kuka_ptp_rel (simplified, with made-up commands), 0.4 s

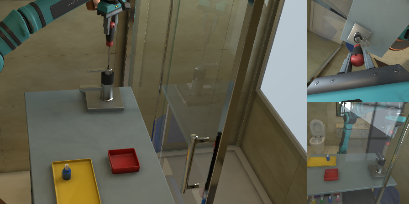R joints -38 12 60 0 107 -105, 602 422 1190, 0 0 -100, -61 -79 0, 31. Base. Camera 644 -1308 2104, 7 81 -58, 99 -2 11

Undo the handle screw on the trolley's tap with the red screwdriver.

PTP_REL {A1 0.12, A2 -0.13, A3 0.16, A4 0.13, A5 0.03, A6 -28.27}
GRIP(21.5)
